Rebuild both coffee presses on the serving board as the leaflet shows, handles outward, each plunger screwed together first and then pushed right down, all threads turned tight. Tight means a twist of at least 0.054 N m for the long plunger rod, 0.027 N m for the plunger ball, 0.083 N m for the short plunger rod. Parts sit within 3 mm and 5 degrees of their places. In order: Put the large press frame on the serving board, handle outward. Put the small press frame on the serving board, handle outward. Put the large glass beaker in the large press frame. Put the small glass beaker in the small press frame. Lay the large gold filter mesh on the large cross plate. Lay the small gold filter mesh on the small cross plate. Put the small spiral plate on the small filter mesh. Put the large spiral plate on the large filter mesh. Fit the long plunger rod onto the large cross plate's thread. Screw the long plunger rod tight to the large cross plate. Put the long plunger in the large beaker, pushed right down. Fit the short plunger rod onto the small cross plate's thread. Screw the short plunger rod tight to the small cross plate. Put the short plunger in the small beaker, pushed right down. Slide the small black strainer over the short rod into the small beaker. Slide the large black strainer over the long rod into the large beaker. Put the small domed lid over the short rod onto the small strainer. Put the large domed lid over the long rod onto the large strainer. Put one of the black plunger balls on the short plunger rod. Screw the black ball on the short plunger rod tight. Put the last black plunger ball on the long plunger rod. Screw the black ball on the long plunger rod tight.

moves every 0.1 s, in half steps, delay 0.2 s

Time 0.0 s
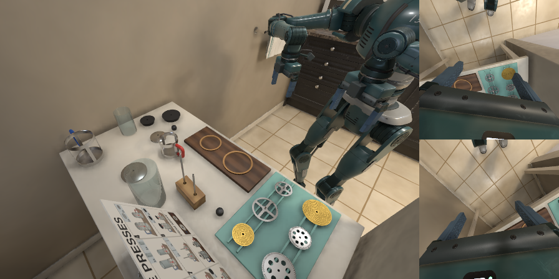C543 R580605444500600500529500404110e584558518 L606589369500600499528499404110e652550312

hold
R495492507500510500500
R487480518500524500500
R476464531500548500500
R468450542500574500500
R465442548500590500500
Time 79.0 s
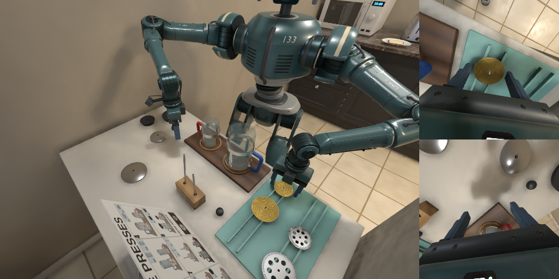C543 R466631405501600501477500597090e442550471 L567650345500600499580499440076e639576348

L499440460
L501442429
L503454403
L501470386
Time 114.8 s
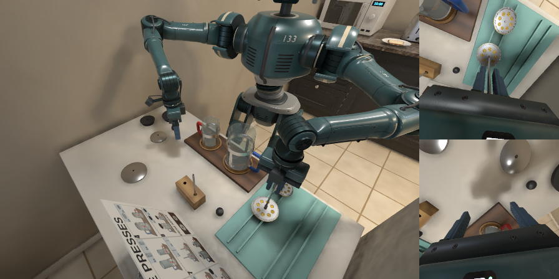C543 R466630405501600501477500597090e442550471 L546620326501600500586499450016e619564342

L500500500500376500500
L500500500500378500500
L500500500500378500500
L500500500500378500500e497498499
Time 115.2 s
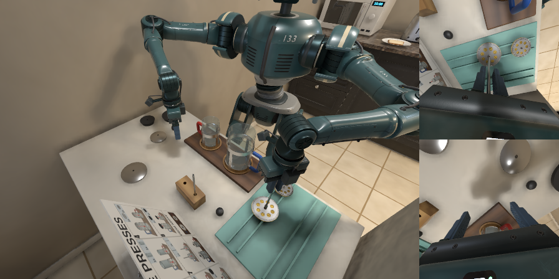C543 R466630405501600501477500597090e442550471 L546619326501600500593499536016e619564342

L500500500500376500500
L500500500500376500500
L500500500498378501500
L500500500498378501500
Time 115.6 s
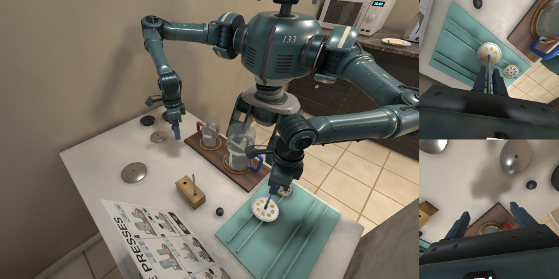C543 R466631405501600501477500597090e442550471 L546619326501600500529500596016e618564342

L500500500500378500500
L500502500500376500500e500498500
L499500498500376500500
L500500500500378500500
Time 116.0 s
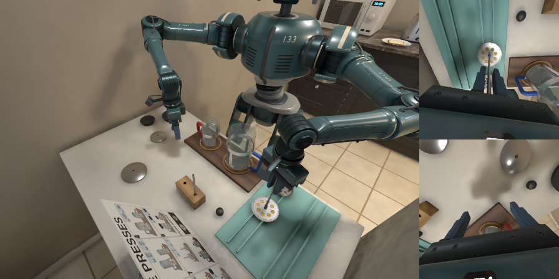C543 R466630405501600501477500597090e442550471 L546620326501600500444501583016e619565342

L500500500500378500500
L500500500498378501493
L500502500498378501500
L500506500500386500500
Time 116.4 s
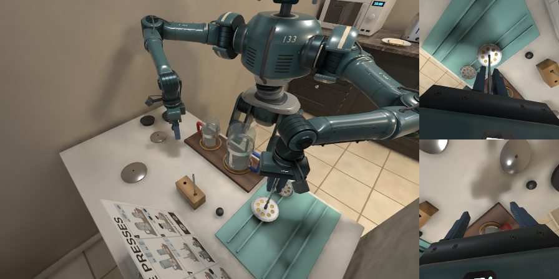C543 R466631405501600501477500597090e442550471 L546619326501600500400501507016e619566342

L500506500500426500500
L498502501500472500500
hold
hold
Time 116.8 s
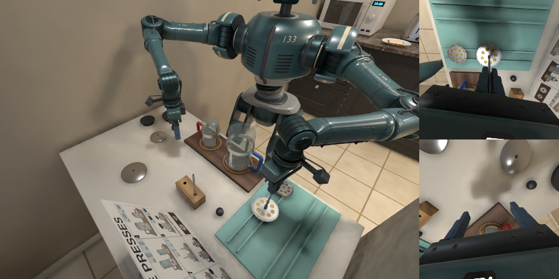C543 R466631405501600501477500597090e442550471 L546620326501600499417500445008e619567342

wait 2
L500502500500550500492
L500506500500600500500e502490499
L502506499500620500500
L500508500500622500500
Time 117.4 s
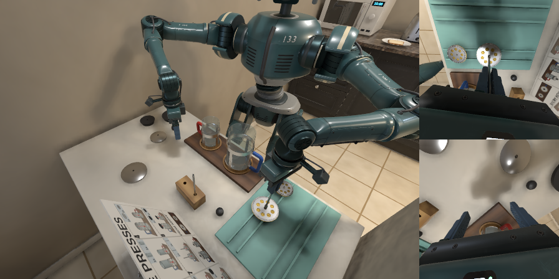C543 R466631405501600501477500597090e442550471 L546620326501600499410500456006e619567342

L500508500500622500500
L500508500500624500500
L500508500500624500500
L500508500500622500500
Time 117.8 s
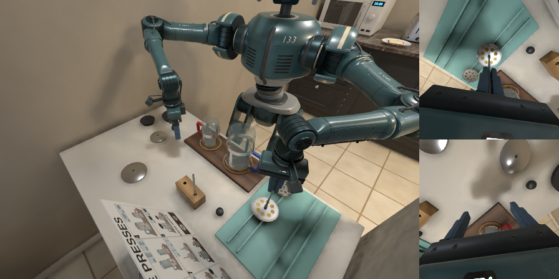C543 R466630405501600500477500597090e442550471 L546620326501600499409501542005e619565342

L500508500500622500500
L500508500500622500500
L500508500500622500500
L500508500500624500500
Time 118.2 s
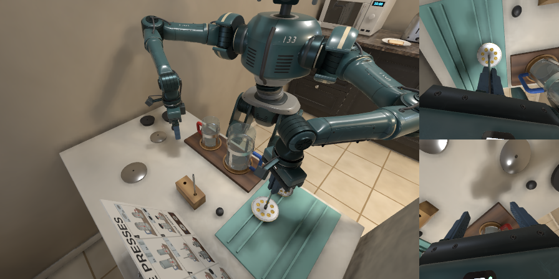C543 R466630405501600500477500597090e442551471 L546620326501600499476501597005e619565342

L500508500500624500500e497494499
L500508500500624500500
L501508502500622500500
L501508502500622500500
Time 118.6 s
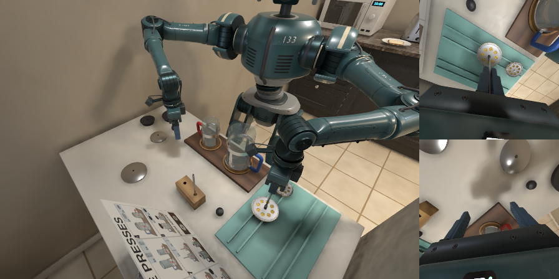C543 R466630405501600500477500597090e442550471 L546620326501600500561500579005e619565342

L501508502500624500500
L500508500499624498500
L501508502499622498500
L503508501500624500500
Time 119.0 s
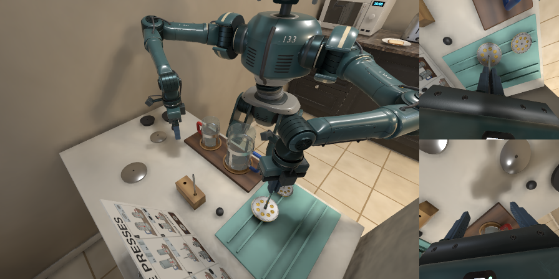C543 R466631405501600500477500597090e442550471 L546620326500600500600500501005e619564342

L503510501500624500500
L502508499500606500510
L500504500499524498500
L500498500500432500500e497492499
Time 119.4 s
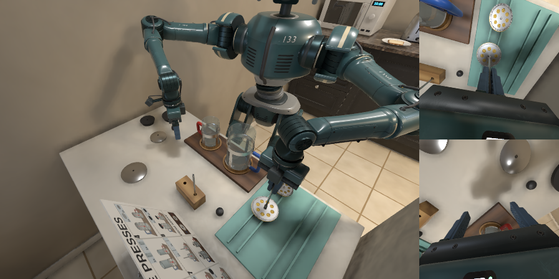C543 R466630405501600500477500597090e442550471 L546620326500600500563499423005e619564342

L500496500500386500500
L502494499500378500500
L500496500500378500500
L500498500500376500500
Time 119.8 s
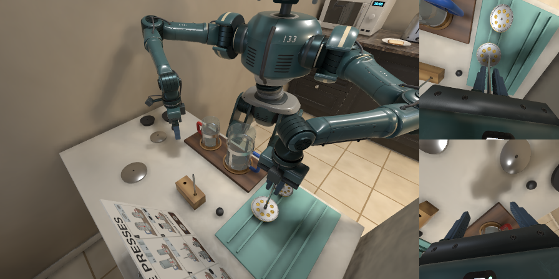C543 R466630405501600500477500597090e442550471 L546620326501600500580499441015e618563342

L500500500500376500500
L500500500498378501500
L500500500498378501500
L500500500500378500500e497496499
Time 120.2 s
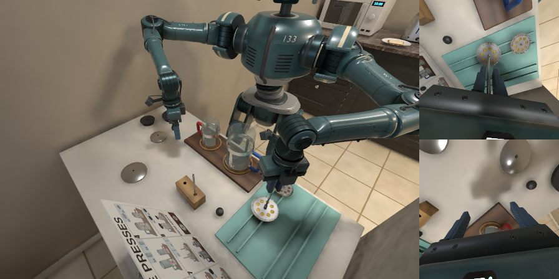C543 R466631405501600501477500597090e442550471 L546620326501600500597499526015e618564342

L500500500500376500500
L500500500500376500500
L500500500500378500500
L500500500498378501500
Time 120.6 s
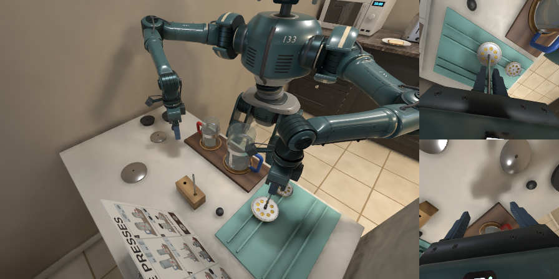C543 R466631405501600501477500597090e442550471 L546620326501600500540500592015e618564342

L500500500498378501500
L500500500500378500500
L500500500500376500500e500498500
L500500500500376500500
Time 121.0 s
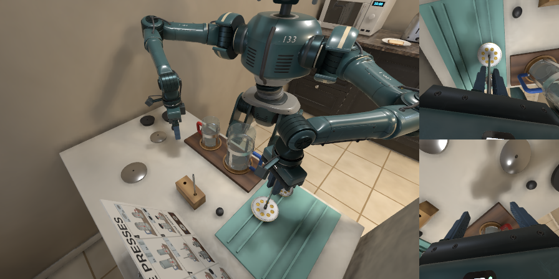C543 R466630405501600501477500597090e442550471 L546620326501600499454501589015e619565342

L500500500500378500500
L500502500500378500500
L500502500498378501500
L500500500498378501500
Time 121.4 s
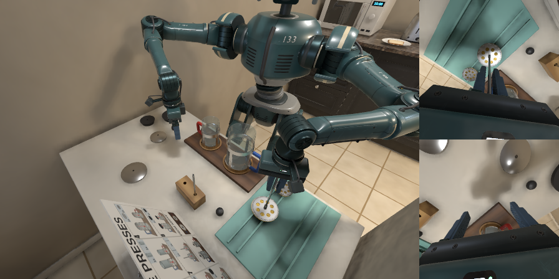C543 R466630405501600501477500597090e442550471 L546620326501600500402501519015e618565342

L500498500500378500500e500498500
L500500500500378500494
L500502500500378500500
L500506500500386500500
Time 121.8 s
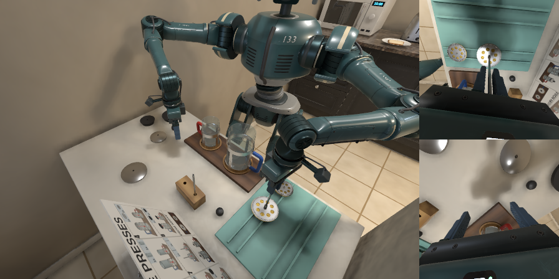C543 R466630405501600501477500597090e442550471 L546620326501600499424500435015e619566342

L500504500500426500500
hold
hold
hold
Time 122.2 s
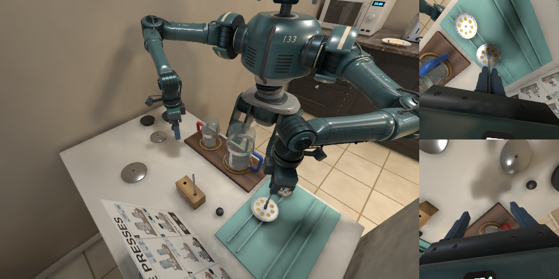C543 R466631405501600501477500597090e442550471 L546620326501600499490500401009e618567342

hold
hold
L500504500500550500492
L500506500500600500500
L500508500500620500500
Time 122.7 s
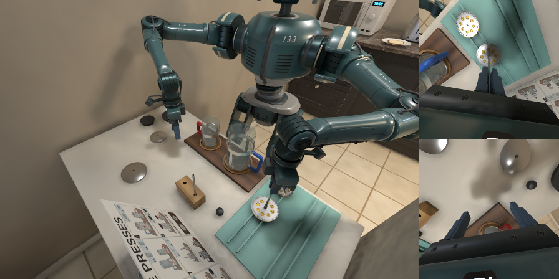C543 R466631405501600501477500597090e442550471 L546620326501600499488500401008e618567342

L500508500500622500500e504494500
L501510502500624500500e502490499
L501510502500624500500e497496499
L501510502502622499500
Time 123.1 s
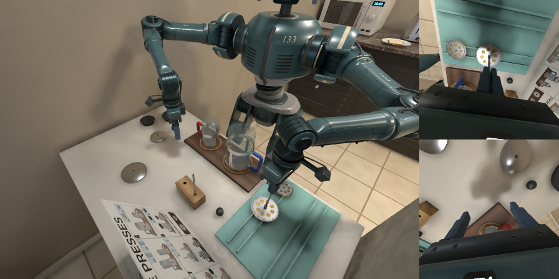C543 R466631405501600501477500597090e442550471 L546620325501600499416500445005e619566342

L501510502502624499500
L501510502500624500500
L503510501500624500500
L503510501502624499500
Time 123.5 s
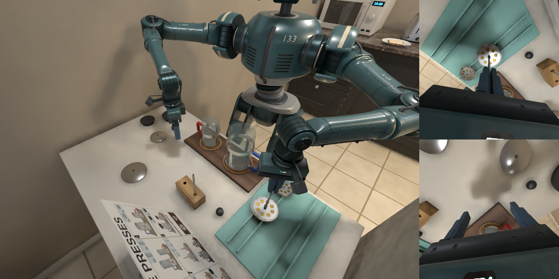C543 R466631405501600500477500597090e442550471 L545620325501600499405501531005e618565342

L503510501501624497500
L503510501499624498500
L503510501500622500500
L503510501499622498500
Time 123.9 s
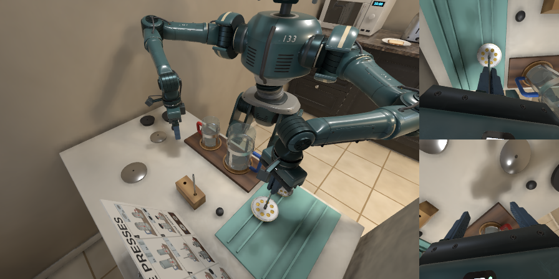C543 R466631405501600500477500597090e442550471 L545620326500600499466501594005e618565342

L503510501499624498500
L504510500499624498500
L504510498499622498500e504494500
L504510498499624498500
